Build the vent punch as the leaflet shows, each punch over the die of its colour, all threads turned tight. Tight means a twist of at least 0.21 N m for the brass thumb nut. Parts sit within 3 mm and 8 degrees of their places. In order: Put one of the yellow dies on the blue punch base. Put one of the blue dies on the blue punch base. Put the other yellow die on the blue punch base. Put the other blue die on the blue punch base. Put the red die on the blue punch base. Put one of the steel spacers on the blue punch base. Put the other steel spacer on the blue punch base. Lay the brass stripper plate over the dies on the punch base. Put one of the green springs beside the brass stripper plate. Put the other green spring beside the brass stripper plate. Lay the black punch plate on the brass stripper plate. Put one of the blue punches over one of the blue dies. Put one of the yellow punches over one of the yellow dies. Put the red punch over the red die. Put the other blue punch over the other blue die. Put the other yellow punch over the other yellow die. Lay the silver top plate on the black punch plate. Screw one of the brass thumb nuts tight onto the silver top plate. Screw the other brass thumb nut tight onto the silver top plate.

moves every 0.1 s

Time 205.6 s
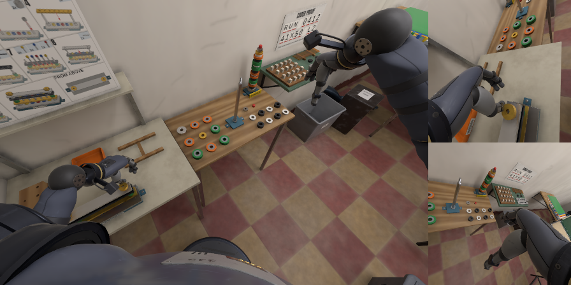C554 R570586359500600500519500598096t515488623i521606624m504606625r487607622l472604602e611577280 L417653319500600500469500405027t509472622i523430626m506431625r490457556l478459551e399617218

L509501484t508503501
L501501482t507507502
L493502484t504510502
L487502489t501512502
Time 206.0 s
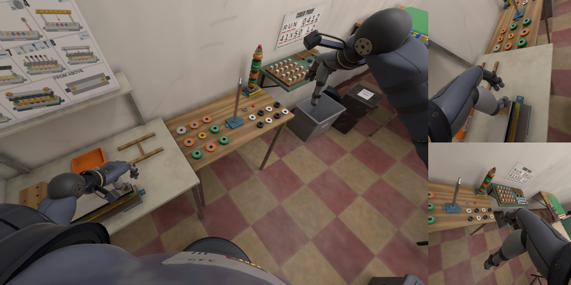C554 R570586359500600500519500598096t515488623i521606624m504606625r487607622l472604602e610577280 L418653313500600500469500405025t521470623i523430626m506431625r490457556l478459551e399615212

L483501495t497512502
L482501503t494509501
L485500510t492505500
L492500515t492500500
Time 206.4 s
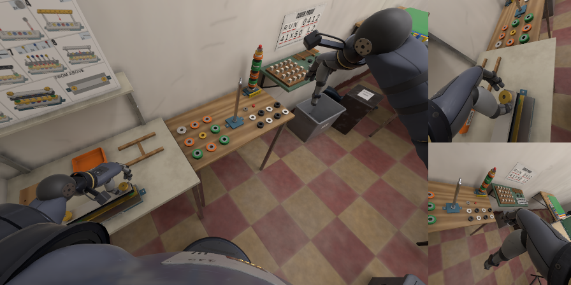C554 R570586359500600500519500598096t515488623i521606624m504606625r487607622l472604602e611577281 L412653313500600500469500405040t518485624i523430626m506431625r490457556l478459551e397613212

L499500518t494496500
L507500515t497494499
L513500510t500491499
L516500503t504492499
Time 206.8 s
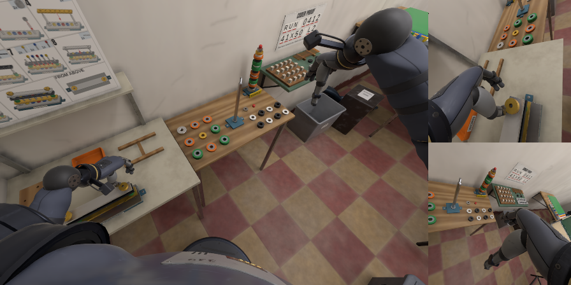C554 R570586359500600500519500598096t515488623i521606624m504606625r487607622l472604602e611577280 L414654319500600500469500405038t507483624i523430626m506431625r490457556l478459551e396615218

L518499497t507492500
L517500490t512495501
L512501483t513500501
L503502480t511506502
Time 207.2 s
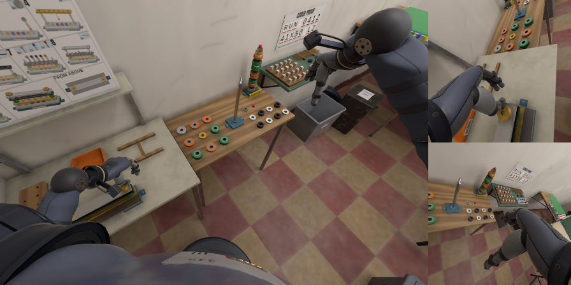C554 R570586359500600500519500598096t515488623i521606624m504606625r487607622l472604602e610577280 L419653316500600500468500405023t515468622i523430626m506431625r490457556l478459551e398616216

L493502482t506509502
L486502488t502511502e500492487
L483501495t498510502e498494493
L489500499t495507501
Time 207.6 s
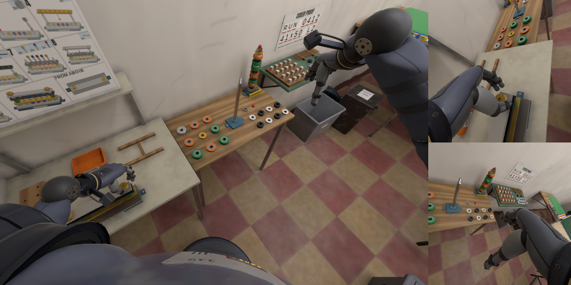C554 R570586359500600500519500598096t515488623i521606624m504606625r487607622l472604602e611577281 L415654311500600500469500405034t523479624i523430626m506431625r490457556l478459551e399613211

Lt494503500
Lt493500499
Lt494498499
L499500501t496496499
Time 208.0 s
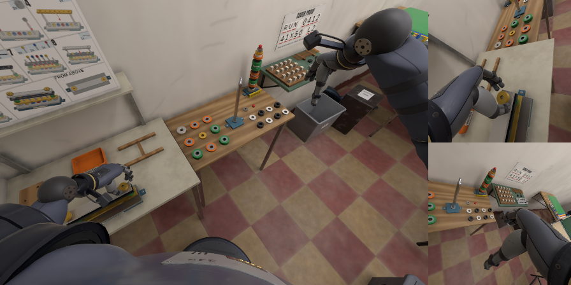C554 R570586359500600500519500598096t515488623i521606624m504606625r487607622l472604602e611577280 L414654311500600500469500405037t516483624i523430626m506431625r490457556l478459551e398612210

L494500505t497496500
L491500510t498495500
L494500515t499494500
L499500517t500492499
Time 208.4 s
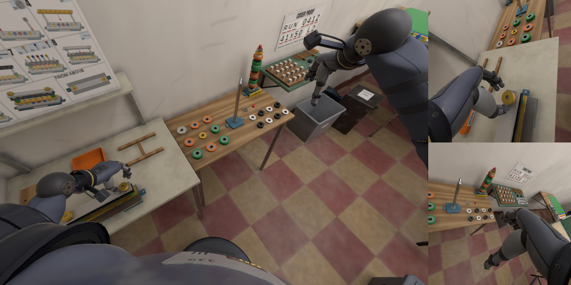C554 R570586359500600500519500598096t515488623i521606624m504606625r487607622l472604602e611577281 L412654315500600500469500405036t512481624i523430626m506431625r490457556l478459551e396613214

L507500514t502493499
L514500510t503493499
L517499503t505494499
L518500496t506497500
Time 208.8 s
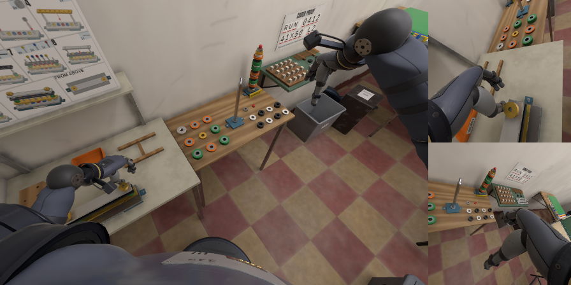C554 R570586359500600500519500598096t515488623i521606624m504606625r487607622l472604602e611577280 L416654319500600500469500405028t510473623i523430626m506431625r490457556l478459551e397616219

L515500489t508501501
L509501484t507505502
L501502482t505508502
L493502483t502510502
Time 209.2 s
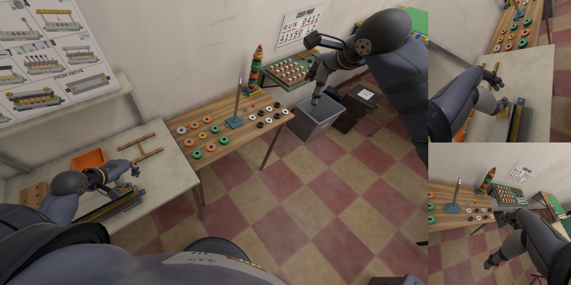C554 R570586359500600500519500598096t515488623i521606624m504606625r487607622l472604602e610577280 L419653314500600500469500405024t519469623i523430626m506431625r490457556l478459551e398615214

L487502488t499511502
L483501495t496511501
L482501503t494508500
L485501510t492504500
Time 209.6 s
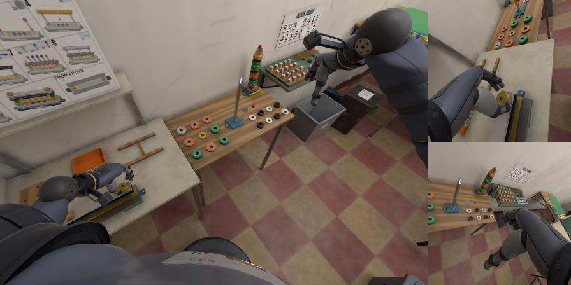C554 R570586359500600500519500598096t515488623i521606624m504606625r487607622l472604602e610577281 L414654312500600500469500405038t521484624i523430626m506431625r490457556l478459551e397612212

L492500515t492499500
L499500517t495495500
L507500514t498493499
L513500510t501491499
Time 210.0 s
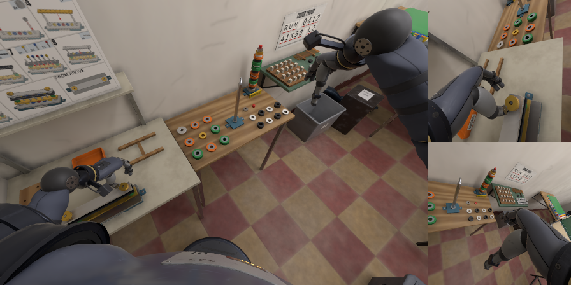C554 R570586359500600500519500598096t515488623i521606624m504606625r487607622l472604602e611577280 L413654318500600500469500405039t510484624i523430626m506431625r490457556l478459551e395614217

L516499503t504492499
L518499496t507492500
L516500489t510496500
L511501483t511501501
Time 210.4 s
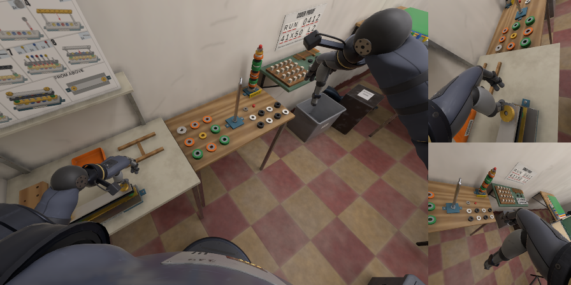C554 R570586359500600500519500598096t515488623i521606624m504606625r487607622l472604602e611577280 L419654318500600500468500405024t511470622i523430626m506431625r490457556l478459551e397615217

L502502481t509506502
L493502482t505509502e504493482
L486502488t501510502e500492486
L484501494t497511502e496492492
